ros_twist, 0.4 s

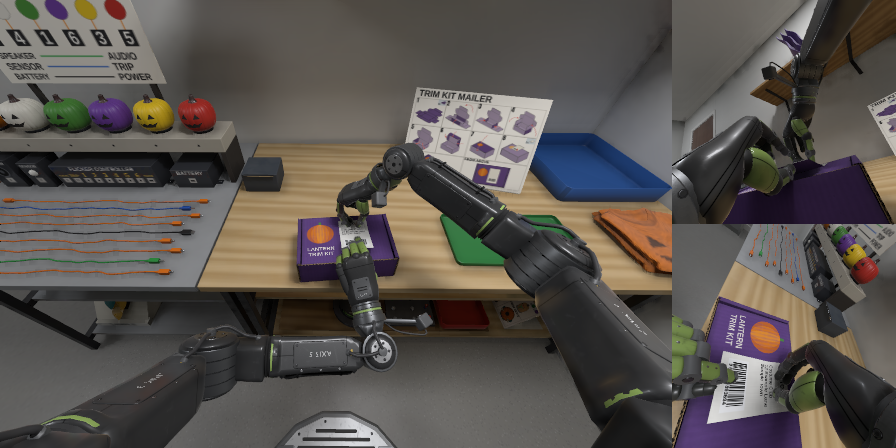R 573 -42 91, -1 -6 -100, 39 92 -6, 9, tips 15 34 125, 24 57 124, 6 59 124, -10 40 66, -22 39 59. L 479 -52 104, 96 7 -28, -26 -25 -93, 6, tips 15 -32 123, 15 -64 126, 7 -44 69, -10 -40 63, -22 -40 56. Base. Head 0 46. Camera 100 0 574, 69 0 -72, 1 -100 0

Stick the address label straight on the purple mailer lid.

right_twist: {linear: {x: -0.001, y: 0.000, z: 0.001}, angular: {x: 0.00, y: 0.00, z: 0.00}}
right_gripper: {position: 0.021}
right_thumb: {thumb_x: 0.000, thumb_y: 0.000, thumb_z: 0.000}
right_index: {index_x: -0.001, index_y: 0.007, index_z: 0.003}
right_middle: {middle_x: -0.002, middle_y: 0.003, middle_z: 0.002}
right_ring: {ring_x: 0.000, ring_y: 0.000, ring_z: 0.000}
right_little: {little_x: 0.000, little_y: 0.000, little_z: 0.000}
left_twist: {linear: {x: -0.001, y: 0.000, z: 0.006}, angular: {x: 0.00, y: 0.00, z: 0.00}}
left_gripper: {position: 0.023}
left_thumb: {thumb_x: 0.001, thumb_y: 0.012, thumb_z: 0.002}
left_index: {index_x: 0.000, index_y: 0.001, index_z: -0.003}
left_middle: {middle_x: 0.000, middle_y: 0.000, middle_z: 0.005}
left_ring: {ring_x: -0.001, ring_y: 0.000, ring_z: 0.006}
left_little: {little_x: -0.001, little_y: 0.000, little_z: 0.004}
cmd_vel: {linear: {x: 0.000, y: 0.000}, angular: {z: 0.000}}
head: {pan: 0.00, tilt: 0.00}
